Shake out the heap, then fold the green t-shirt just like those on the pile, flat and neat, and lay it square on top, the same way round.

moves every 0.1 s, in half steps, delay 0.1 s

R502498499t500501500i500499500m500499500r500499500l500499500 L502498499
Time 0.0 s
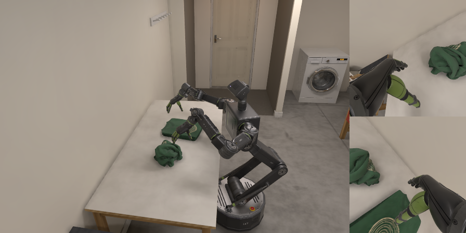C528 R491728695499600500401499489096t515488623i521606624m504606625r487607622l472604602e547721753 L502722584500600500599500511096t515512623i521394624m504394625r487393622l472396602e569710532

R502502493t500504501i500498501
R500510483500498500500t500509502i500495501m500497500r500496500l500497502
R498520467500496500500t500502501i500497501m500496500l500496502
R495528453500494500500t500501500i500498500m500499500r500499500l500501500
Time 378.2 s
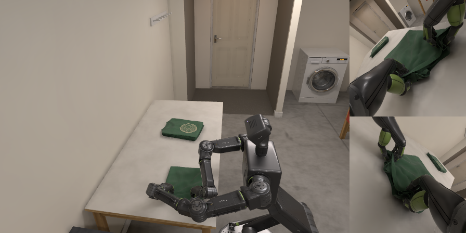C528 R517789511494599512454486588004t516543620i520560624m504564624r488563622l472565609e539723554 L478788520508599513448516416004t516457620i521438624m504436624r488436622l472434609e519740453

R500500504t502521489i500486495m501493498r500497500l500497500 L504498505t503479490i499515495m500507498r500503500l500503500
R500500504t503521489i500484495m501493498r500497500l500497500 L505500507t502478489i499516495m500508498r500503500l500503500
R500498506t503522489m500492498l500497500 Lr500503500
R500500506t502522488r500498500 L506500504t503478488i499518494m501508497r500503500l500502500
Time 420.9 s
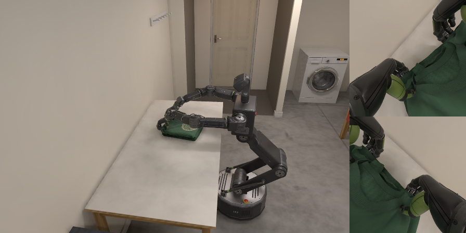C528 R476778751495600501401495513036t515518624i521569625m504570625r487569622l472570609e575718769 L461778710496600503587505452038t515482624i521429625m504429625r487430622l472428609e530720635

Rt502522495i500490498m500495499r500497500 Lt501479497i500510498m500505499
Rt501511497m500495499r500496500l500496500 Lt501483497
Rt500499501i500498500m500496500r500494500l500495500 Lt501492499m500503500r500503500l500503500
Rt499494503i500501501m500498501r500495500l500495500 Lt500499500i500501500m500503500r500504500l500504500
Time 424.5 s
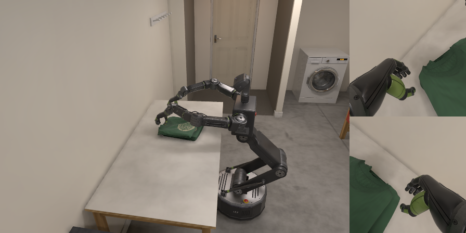C528 R484756762491600501402491519039t515520624i521574625m504574625r487575622l473576609e585706780 L461756696492600504589509454039t515480624i521426625m504426625r487425622l472424610e532708620

hold
R512498493 L514498497
R523498487 L526498494
R533496481 L539496491
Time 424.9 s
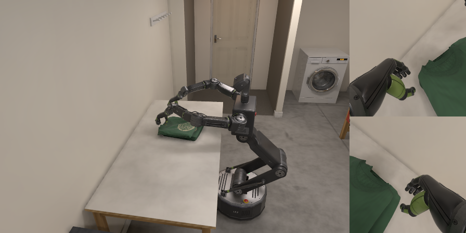C528 R485756761491600501402491519039t515520624i521574625m504574625r487575622l473576609e586705780 L462756696492600504589509454039t515480624i521426625m504426625r487425622l472424610e532708619

R544494475e520480514 L550494489501502502500
R552496469502498499500 L558496488
R557496465 L565498486e512484463
R559496464501500502500 L568496487
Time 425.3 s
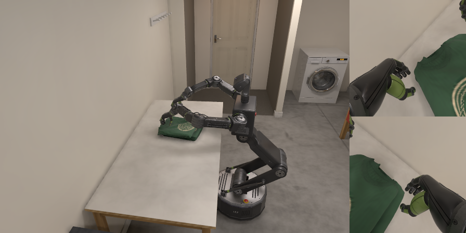C528 R495755755491600502402491518039t515520624i521574625m504574625r487575622l473576609e590701784 L473756693491600505588510454039t515480624i521426625m504426625r487425622l472424610e533706612

R559498464501500502500 L566496487500502500500
R557498465 L566498487
R557498465 L563498486
R557500465500498500500 L563500486500500500500
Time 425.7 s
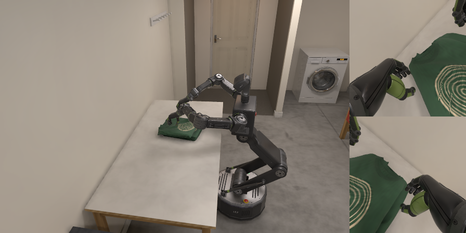C528 R507755747490599502402489518039t515520624i521574625m504574625r487575622l473576609e596698787 L488755691491599505588510453039t515480624i521426625m504426625r487425622l472424610e536703603

R559504464 L563504486e512490476
R558506467 L563506486500502500500
R557510465500498500500 L564510488500502500500
R557516465 L561516487
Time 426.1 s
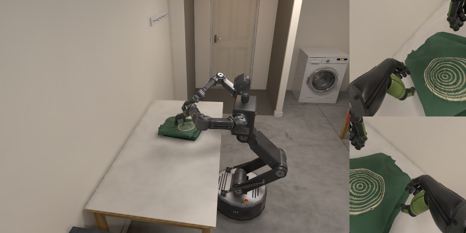C528 R520757739489599502402489517039t515520624i521574625m504574625r487575622l473576609e600696789 L501757687490599505587511452039t515480624i521426625m504426625r487425622l472424610e539702598

R555520466501500502500e502494499 L560520488500502500500
R556524468 L560522488
R556524468500498500500 L560524488
R551524470500498500500 L553524488501500502500
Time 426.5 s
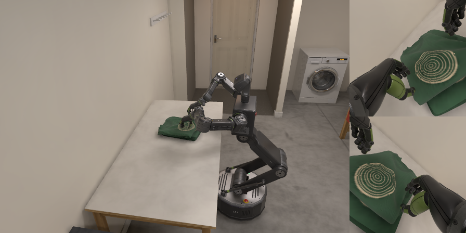C528 R532762732488599502402488517039t515520624i521574625m504574625r487575622l473576609e600695790 L514762685490599505587511452039t515480624i521426625m504426625r487425622l472424610e540703594

R542520475 L545520489e502502493
R533516481 L535516491
R523512487 L524510495
R512506493
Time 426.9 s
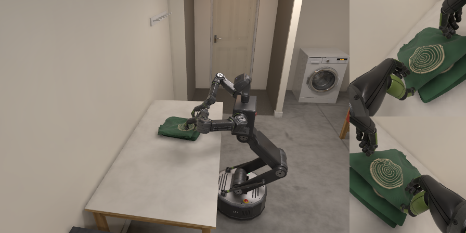C528 R540766727488599502402488516039t515520624i521574625m504574625r487575622l473576609e599696789 L523766682489599506587512452039t515480624i521426625m504426625r487425622l472424610e540705592

R506500498 L504500500500502500500
hold
hold
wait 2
R500498500
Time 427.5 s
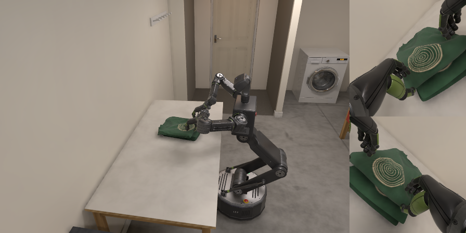C528 R541767726489599502402488516039t515520624i521574625m504574625r487575622l473576609e598697789 L523767682489599506586512451039t515480624i521426625m504426625r487425622l472424610e540705592

L501498502
hold
hold
hold
R503500501501500504500 L504500500501500502500
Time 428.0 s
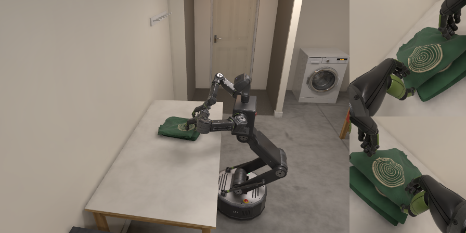C528 R541767726489599502402488516039t515520624i521574625m504574625r487575622l473576609e598697788 L523767683489599506586512451039t515480624i521426625m504426625r487425622l472424610e540705592

R504500500500500506500t500501500i500499500r500499500l500499500 L504500499501500504500t500499500i500501500r500501500l500501500
R506504500501500508500m500499500 L504502499503500507500t500495500i500503500m500501500
R507506502502500512500m500501500r500498500l500498500 L503506497506500510500t500500501i500501500m500499500r500502500l500502500
R509510501503498514500t500506499i500497499m500499500 L505510496507500512500t500494499i500503499m500502499
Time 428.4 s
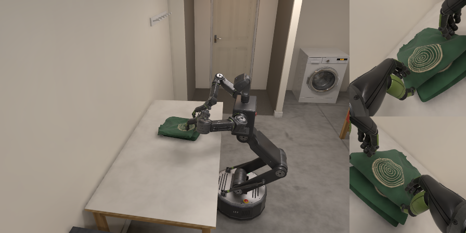C528 R541767726485599503403484516038t515520624i521573625m504574625r487574622l473576609e598698789 L524767683486599507586516451037t515479624i521427625m504426625r487426622l472424610e540706592

R508512499502500516500t500502500i500497500m500497500r500498500l500498500 L505512496507498512500t500499500i500501500m500503500r500502500l500502500
R506512500502500516500t501507499i500496500m500498500 L506514498507498512500t500495499i500503500m500501500
R506514500502500516500t500500501i500499500m500498500r500498500 L504514499508500514500t500501501i500501501m500502501
R506516500502500512500t500505500i500498500r500499500l500499500 L504516499506500510500t500496500i500502500m500501500r500501500
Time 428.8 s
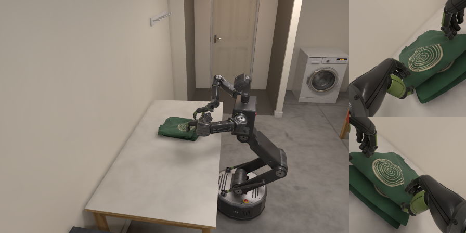C528 R542770726474596505405473515032t515524624i521570625m504572625r487572622l473574609e596702789 L524770682477597512584526453031t515475624i521429625m504429625r487428622l472426610e539710591

R504520499501500508500t500497500i500501500 L504518499505500507500t500502500i500499500
R502520499t500498500 L503520501t500502500
R502518499 L503518501i500499500
R503514501 L502514499e498502505
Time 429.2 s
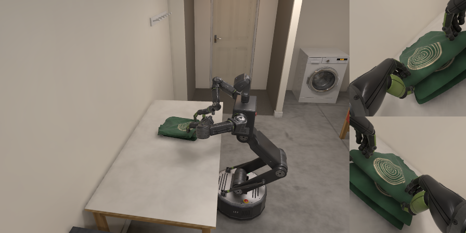C528 R542774726467594505407467515031t515525624i521570625m504571625r487571622l473573609e594706789 L524774682472595516583532454030t515475624i521430625m504430625r487429622l472426610e539715591

R503510501 L502510499e498500507
R502504499
hold
hold
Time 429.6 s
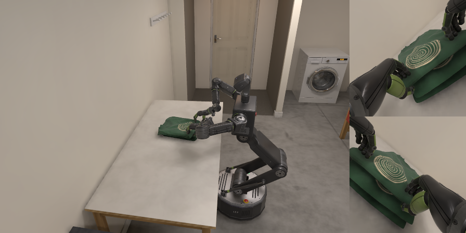C528 R542777726467594505407467515032t515524624i521570625m504571625r487571622l473573609e593708789 L524777682472595516583532454032t515476624i521430625m504430625r487429622l472426610e538716592

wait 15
R500500500t500501500r500495500l500495500 L501500502t500498500i500501500r500505500l501506500
R498502501t500506499i500497500m500499500 L499502503t500494499i500503499m500501500
R498502501t500502500i500499500m500500501 L498502501t500498500i500501500m500500501r500505500
R498502501t500506499i500497500m500498500r500498500l500498500 L498502501t500494499i500503500m500501500l500502500
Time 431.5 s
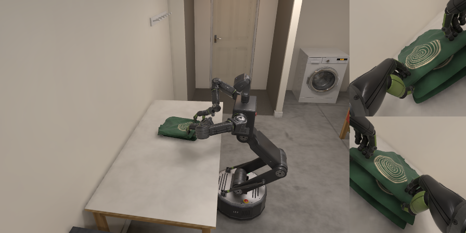C528 R542777726467594505407467515028t515527624i521569625m504570625r487567622l473569609e593708789 L523777682472595516583532454027t515473624i521431625m504430625r487433622l473432610e538716592

R498502501t500502500i500496500m500495500 L498502501t500498500i500503500m500505500
R498500501t500503501r500497500l500497500 L499502503t500497500i500504500r500502500l500503500
R498500501i500495500m500495500 L499502503t500498501i500504500m500505500r500502500
R498500501t500503500i500495500m500495500r500496500l500496500 L499500503t500497500i500504500m500505500r500504500l500504500
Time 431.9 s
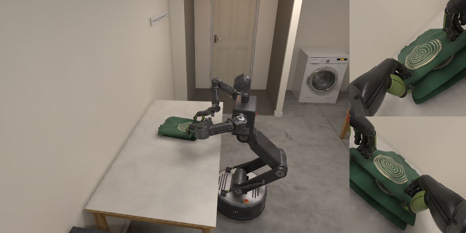C528 R541778726467594505407467515021t515529624i521565625m504566625r487564622l472566609e592709789 L523778683472595516583532454021t515470624i521434625m504434625r487436622l473434610e538717592

R499500503t500504500m500495500 L498500501t500497500i500505500m500505500
R498500501t500507498i500498499m500499499r500496500l500496500 L498500501t500497499i500502500m500501500r500504500l500504500
R496500501t501512497i500495499m500498499r500496500l500496500 L499500503t500491498i500504499m500502499r500503500
Rt501516495i500493498m500497499r500496500l500496500 L499500503t501486496i500507498m500503499r500503500l500503500
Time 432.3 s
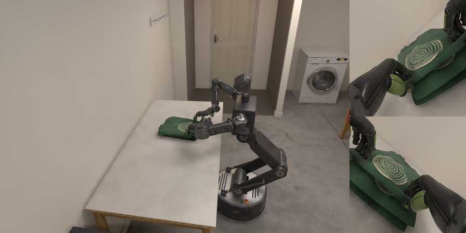C528 R540778727467594505407467515014t515533624i521562625m504562625r487560622l472562609e592709789 L522778683472595516583532454015t515468624i521438625m504438625r487440622l473438610e538717592

R498498501t501513496 L496500501t501487496m500503499
R498498501m500497499 L496500501m500503499r500502500
R498498501i499494498r500499500l500499500 L499500503t500493498i499505498l500501500
R498498501m500498499 L499500503
